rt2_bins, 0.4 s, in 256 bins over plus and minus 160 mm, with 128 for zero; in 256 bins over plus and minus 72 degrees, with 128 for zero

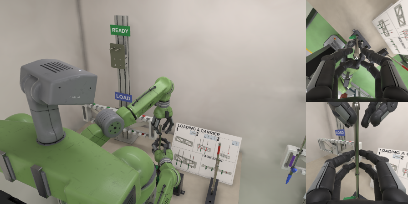R 610 -85 321, 85 53 1, 53 -85 1, 5, tips 18 -10 146, 18 11 147, -18 11 146, -18 -11 146. L 603 -96 409, -1 0 -100, 74 -68 -1, 19, tips 19 17 147, 18 -17 147, -18 -18 146, -18 17 146. Base. Camera -274 -407 1056, 82 34 -46, 39 -92 2

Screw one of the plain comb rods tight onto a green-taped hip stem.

0 128 128 128 128 128 128 255 128 128 128 128 128 128 128 128 128 128 128 128 139 125 128 128 128 214 217 128 128 128 128 128 128 128 128 128 128 128 128 128 128 128
